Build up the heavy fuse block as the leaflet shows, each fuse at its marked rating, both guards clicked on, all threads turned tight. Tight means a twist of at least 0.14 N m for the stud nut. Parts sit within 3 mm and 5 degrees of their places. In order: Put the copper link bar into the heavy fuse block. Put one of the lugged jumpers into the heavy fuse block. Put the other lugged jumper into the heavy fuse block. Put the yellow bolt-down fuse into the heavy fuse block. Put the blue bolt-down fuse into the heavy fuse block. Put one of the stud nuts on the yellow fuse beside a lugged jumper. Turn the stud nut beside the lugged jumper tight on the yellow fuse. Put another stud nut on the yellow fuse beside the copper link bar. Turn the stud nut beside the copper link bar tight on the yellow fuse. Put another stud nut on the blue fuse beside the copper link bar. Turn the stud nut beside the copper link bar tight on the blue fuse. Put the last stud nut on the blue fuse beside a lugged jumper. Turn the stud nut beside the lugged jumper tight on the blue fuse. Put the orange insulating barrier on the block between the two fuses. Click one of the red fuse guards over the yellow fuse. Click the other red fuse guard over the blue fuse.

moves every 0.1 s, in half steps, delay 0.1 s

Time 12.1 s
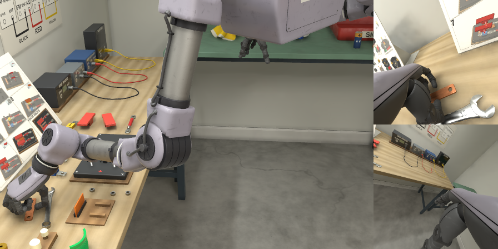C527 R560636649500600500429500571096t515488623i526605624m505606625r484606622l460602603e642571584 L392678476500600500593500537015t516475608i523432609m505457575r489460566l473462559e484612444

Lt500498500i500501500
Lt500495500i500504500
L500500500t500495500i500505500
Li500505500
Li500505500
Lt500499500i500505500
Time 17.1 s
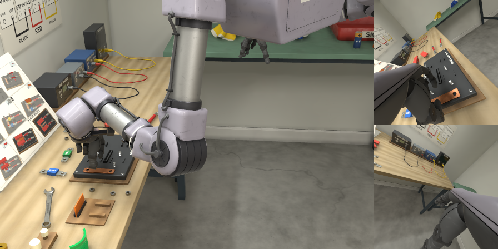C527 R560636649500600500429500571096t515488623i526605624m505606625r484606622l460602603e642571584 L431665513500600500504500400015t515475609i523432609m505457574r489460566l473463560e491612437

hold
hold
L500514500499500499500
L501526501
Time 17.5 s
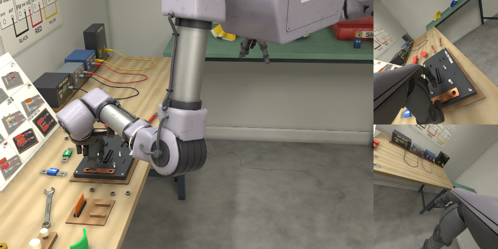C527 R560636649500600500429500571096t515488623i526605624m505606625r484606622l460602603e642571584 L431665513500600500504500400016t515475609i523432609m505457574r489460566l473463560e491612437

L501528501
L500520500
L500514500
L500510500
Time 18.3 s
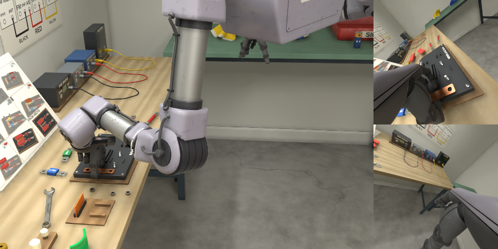C527 R560636649500600500429500571096t515488623i526605624m505606625r484606622l460602603e642571584 L431672513500600500504500400016t515475609i523432609m505457574r489460566l473463560e492612440

Lt500498500i500501501
Lt500495500i499504501
Li499505500
Li499506500
Lt500498500i499506500
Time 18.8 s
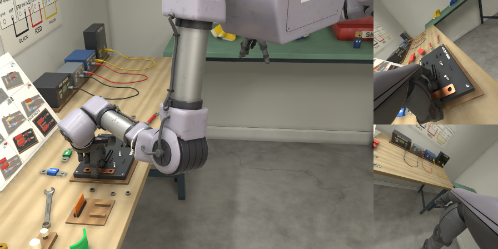C527 R560636649500600500429500571096t515488623i526605624m505606625r484606622l460602603e642571584 L431672513500600500504500400009t515471609i522437610m505457574r489460566l473463560e492612440

Li499505500
Lt500498500i499506500
Lt501500499i500502499r500500499
Lt501497498i500503497m500500498r500500497l500499498
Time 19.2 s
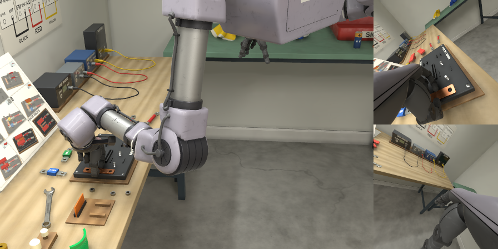C527 R560636649500600500429500571096t515488623i526605624m505606625r484606622l460602603e642571584 L431671513500600500504500400006t515471609i522442611m505457574r489460566l473463560e492612440

Li500503497m500500497l500500497
Lt501494498i500506498m500500497r500500497
Lm500500497r500500497l500500498
Lt500494498m500500497r500500497l500500498
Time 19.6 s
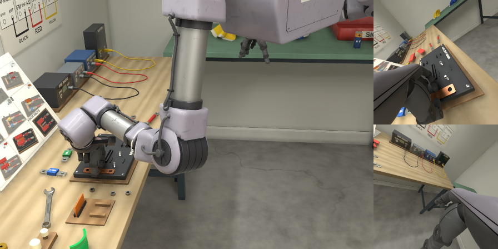C527 R560636649500600500429500571096t515488623i526605624m505606625r484606622l460602603e642571584 L431672513500600500504500400007t515471609i522442610m505457571r489460563l473463557e492612440

Li500506497m500500497r500500497l500500498
hold
L500498500m500500497r500499497l500500498
L500482500
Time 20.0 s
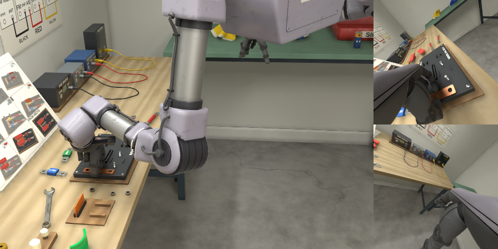C527 R560636649500600500429500571096t515488623i526605624m505606625r484606622l460602603e642571584 L431672513500600500504500400007t515471609i522442610m505456568r489460560l473463555e492612440

L500464503
L504456516500498500500m500500497r500499498l500499498
L507462530
L508482537
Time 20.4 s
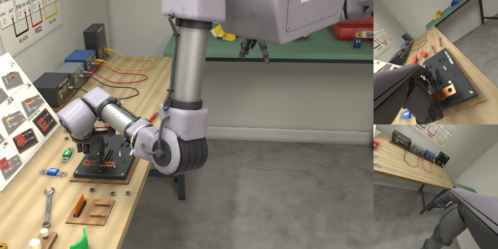C527 R560636649500600500429500571096t515488623i526605624m505606625r484606622l460602603e642571584 L432665515500600500505500400007t515471609i522442610m505456564r488458557l473462553e492612439

L505504531m500499499r500499499l500499499
L504514518
L503512506
L500508500
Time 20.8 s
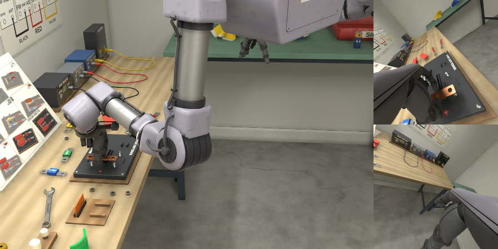C527 R560636649500600500429500571096t515488623i526605624m505606625r484606622l460602603e642571584 L433665520500600500505500400007t515471609i522442610m505456563r488457556l473461551e494614446

L499504499l500499499
L500502500
L500502500
hold
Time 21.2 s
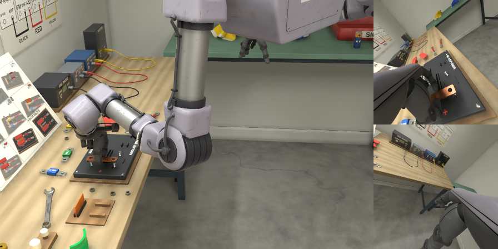C527 R560636649500600500429500571096t515488623i526605624m505606625r484606622l460602603e642571584 L433666520500600500505500400007t515471609i522442610m505455563r488457555l472460551e494614447

hold
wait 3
L500504500497500497500
L503506500494500497500
L501508501
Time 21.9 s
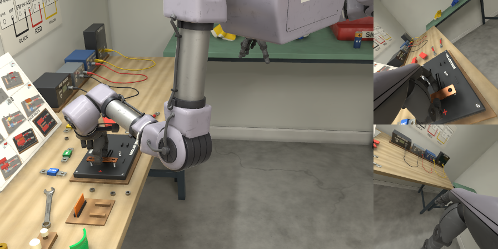C527 R560636649500600500429500571096t515488623i526605624m505606625r484606622l460602603e642571584 L433667520501600499505499400007t515471609i522442610m505455563r488457555l472460550e494614447

L500506500
L500508500
L500508500
L500510500
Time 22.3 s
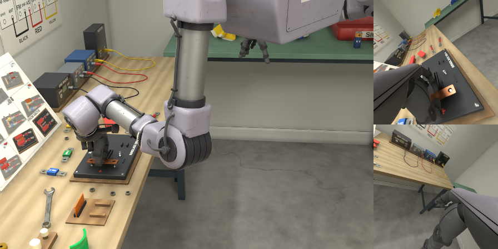C527 R560636649500600500429500571096t515488623i526605624m505606625r484606622l460602603e642571584 L433668520502600497505497400007t515471609i522442610m505455563r488457555l472460550e494614448

L500510500
hold
L500502500
hold
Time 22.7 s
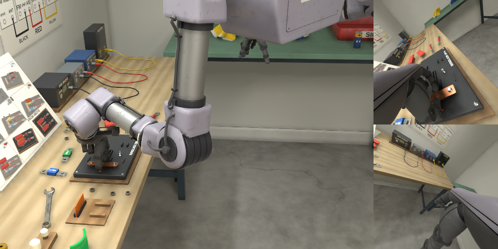C527 R560636649500600500429500571096t515488623i526605624m505606625r484606622l460602603e642571584 L433670520502600497505497400007t515471609i522442610m505455563r488457555l472460550e494614449

hold
L500502500t501497499i500503499
Lt500501500i500501500
Li500499500
Lt500501500
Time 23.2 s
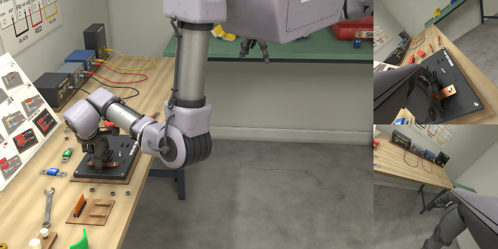C527 R560636649500600500429500571096t515488623i526605624m505606625r484606622l460602603e642571584 L433670520502600497505497400007t515471609i522442610m505455563r488457555l472460550e494614449

L500496500t500501500i500497500
L500488500t500502500
L500482500t500505500i501493500m500501502r500501502l500501502
L500482500t501503500m500501506r500501505l500501504
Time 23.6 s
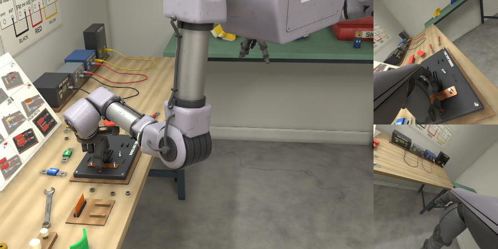C527 R560636649500600500429500571096t515488623i526605624m505606625r484606622l460602603e642571584 L433669520502600497505497400010t515472609i522440610m505455563r488457555l472460550e494614448

L500488500t501500500m500501508r500501505l501502505
Lm500501507r500501505l500502505
Lt500498500m500500505r500501505l500501505
Lm500499503r500501505
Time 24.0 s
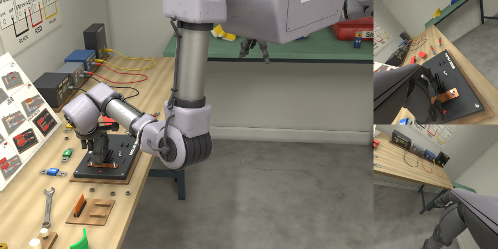C527 R560636649500600500429500571096t515488623i526605624m505606625r484606622l460602603e642571584 L433666520501600497505497400013t515474609i523435610m505457570r488459561l473462556e494614448

L500498500t500498500i500501500m500499502
L500486500503500500500t500498499i500503499
L500474500506500503500t501493497i500507497m500500499r500500498l500500499
L499478499t500500499i500501500m500500501r500501500l500500501
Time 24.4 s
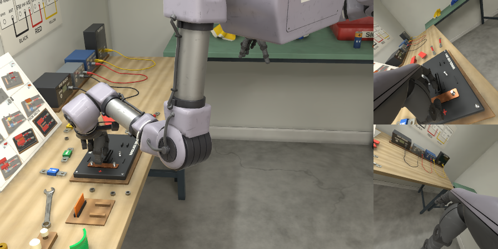C527 R560636649500600500429500571096t515488623i526605624m505606625r484606622l460602603e642571584 L433665520502600498505498400011t515472609i522435610m505456574r489460566l473462559e494614447

Lt500500501i500498501
Lr500500502l500500501
Lt500501501
B500500499
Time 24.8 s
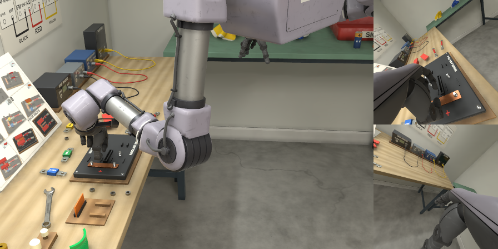C527 R560636649500600500429500571096t515488623i526605624m505606625r484606622l460602603e642571584 L433663520500600500505500400010t516471609i522436610m505456574r489460566l473462560e494614446

B504497491
B510491475
L501500504 B516485457
B521480444
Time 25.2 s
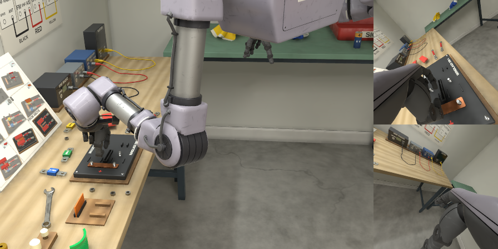C527 R566636651500600500432500574096t515488623i526605624m505606625r484606622l460602603e644571583 L434663528500600500500500400010t516471609i522436610m505456574r489460566l473462560e493614450

B524475434
B526473430
B525475432
B522479441
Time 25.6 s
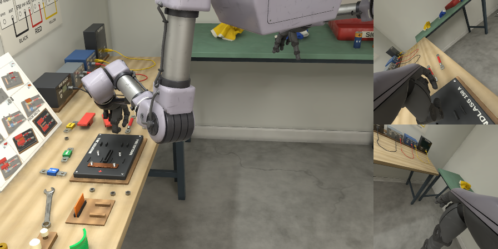C527 R596636660500600500447500585096t515488623i526605624m505606625r484606622l460602603e659571578 L443663564500600500482500402010t516471609i522436610m505456575r489460566l473462560e486614474

B518483453
B511490470
B504496488
hold
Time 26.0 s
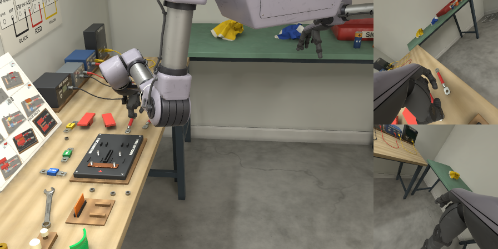C527 R616636662500600500458500591096t515488623i526605624m505606625r484606622l460602603e670571572 L453663585500600500470500405010t516471609i522436610m505456575r489460566l473462560e484614493

hold
hold
hold
hold
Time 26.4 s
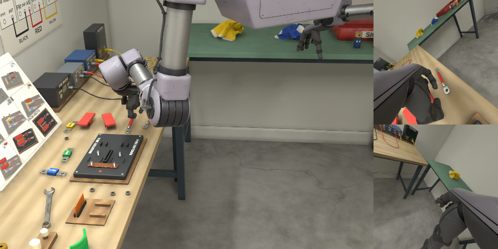C527 R615636661500600500458500591096t515488623i526605624m505606625r484606622l460602603e670571572 L452663584500600500470500405010t516471609i522436610m505456575r489460566l473462560e484614493

L493504513500526500500
L484508527500554500500
L475508541500574500500
L475510541500582500500
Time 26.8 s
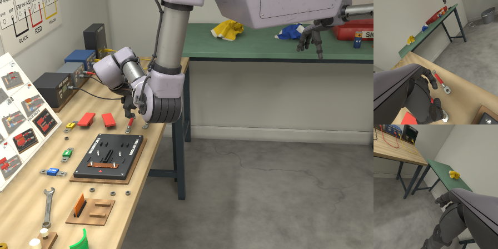C527 R615636661500600500458500591096t515488623i526605624m505606625r484606622l460602603e670571572 L450664587500600499448499415010t516471609i522436610m505456575r489460566l473462560e479614498

L478512541500584497500
L478514541499582499500
L480520536500572500500
L487526527500552500500
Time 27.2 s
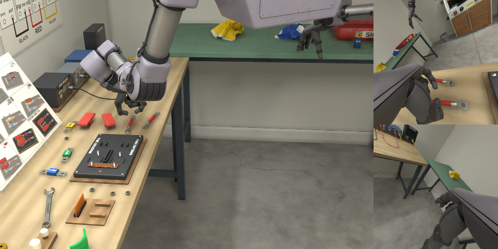C527 R615636661500600500458500591096t515488623i526605624m505606625r484606622l460602603e670571572 L445667596500600499409500458010t516471609i522436610m505456575r489460566l473462560e469609522

L494526511500528500500
L497516503
L500510497
hold
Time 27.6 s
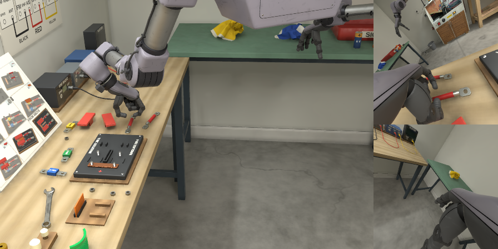C527 R615636661500600500458500591096t515488623i526605624m505606625r484606622l460602603e670571572 L444671598500600500403500475010t516471609i522436610m505456575r489460566l473462560e467604535

L500502500500500500500
hold
hold
L501512499501502501500
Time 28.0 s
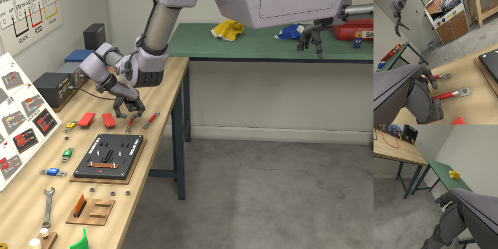C527 R615636661500600500458500591096t515488623i526605624m505606625r484606622l460602603e670571572 L444672598500600500403500475010t516471609i522436610m505456575r489460566l473462560e467604535

L504524496
L504528496
L501520499
L499512501
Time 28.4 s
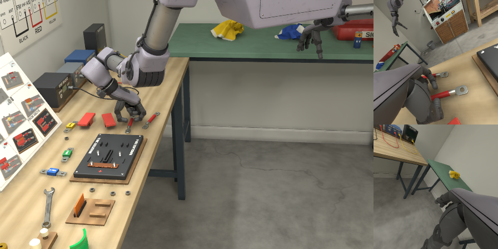C527 R615636661500600500458500591096t515488623i526605624m505606625r484606622l460602603e670571572 L445676597500600500403500476010t516471609i522436610m505456575r489460566l473462560e467604535

L500508500
hold
hold
hold
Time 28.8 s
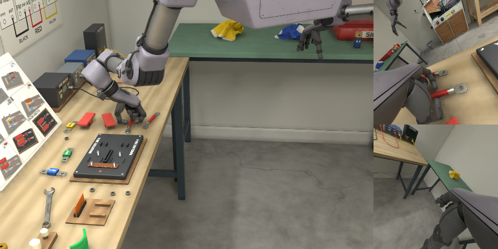C527 R615636661500600500458500591096t515488623i526605624m505606625r484606622l460602603e670571572 L445677597500600500403500476010t516471609i522436610m505456575r489460566l473462560e467604536

L499500499t500497500i500502500
L500500497t500494500i500505500
hold
Li500505500
Li500505500
Lt500498500i500505500
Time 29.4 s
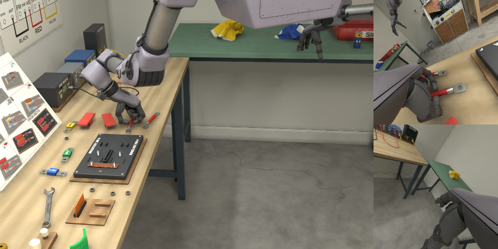C527 R615636661500600500458500591096t515488623i526605624m505606625r484606622l460602603e670571572 L445677597500600500403500476002t516466609i522441610m505456575r489460566l473462560e467604536

Lt500501500i500501500
Lt500499498i500502498m500500499r500500499l500500499
Lt501497497i500503497m500500497r500500497l500500497
L500490500i500503498
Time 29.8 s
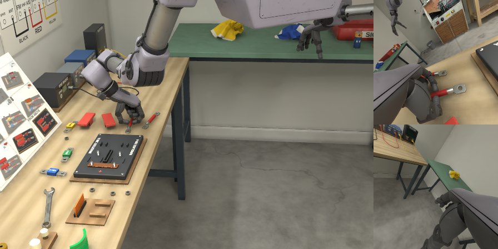C527 R615636661500600500458500591096t515488623i526605624m505606625r484606622l460602603e670571572 L445677597500600500403500476001t516466609i522443610m505456574r489460566l473462560e467604536

L499472499t501496499i500504499m500500497r500500497
L496442490m500500497r500500497l500500498
L492424474500502500500t500497499m500500497r500500497l500500498
L479440437t500496499i500504498m500500497r500500497l500500498
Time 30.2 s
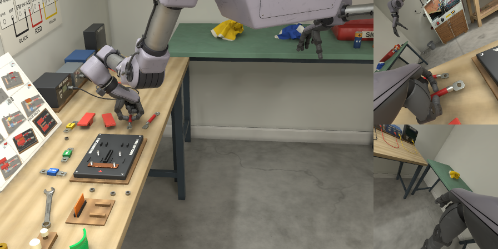C527 R615636661500600500458500591096t515488623i526605624m505606625r484606622l460602603e670571572 L444672597500600500403500476000t516465608i522444610m505456570r489460562l473462557e467605533

L465472400500504500500i500505498m500500497r500500497l500500498
L458490376499504499500
L460492375499506499500m500500497r500499498l500499498
L458492376
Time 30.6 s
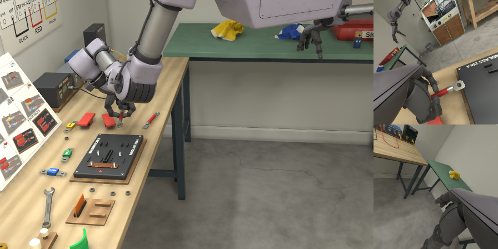C527 R615636661500600500458500591096t515488623i526605624m505606625r484606622l460602603e670571572 L438663579499600501402499478000t515466609i522445610m505456567r489460559l473462554e461607513

L461496385500504500500
L465506400500504500500
L474516427
L487518463
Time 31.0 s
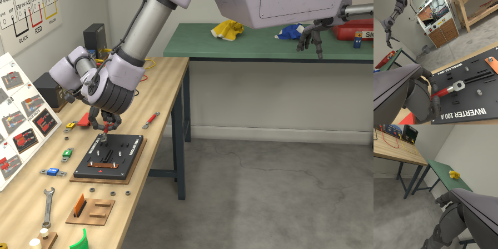C527 R615636661500600500458500591096t515488623i526605624m505606625r484606622l460602603e670571572 L430663555499600500402499481000t515466609i522445610m505456565r488459558l473461553e450601489

L496514487
L501510499
L501506501
L500504500500502500500
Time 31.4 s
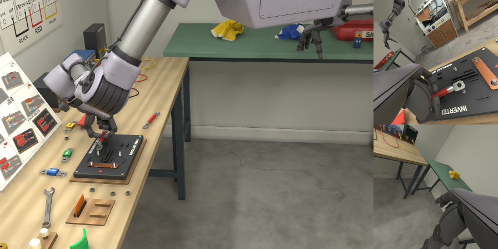C527 R615636661500600500458500591096t515488623i526605624m505606625r484606622l460602603e670571572 L429666550499600501402499482000t515466609i522445610m505456565r488459558l473461553e449599486

hold
hold
hold
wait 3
L503496500501514510500
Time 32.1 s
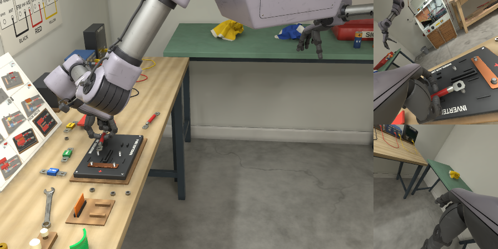C527 R615636661500600500458500591096t515488623i526605624m505606625r484606622l460602603e670571572 L429666550499600501402499482000t515466609i522445610m505456565r488459558l473461553e450599486

L506492500504526518500
L507496499504520516500
hold
L500502500
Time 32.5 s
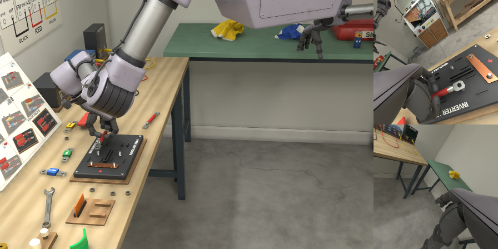C527 R616636661500600500458500591096t515488623i526605624m505606625r484606622l460602603e670571572 L429665550491600503401491494000t515466609i522445610m505456565r488459558l473461553e452601485

L499502501
hold
hold
hold
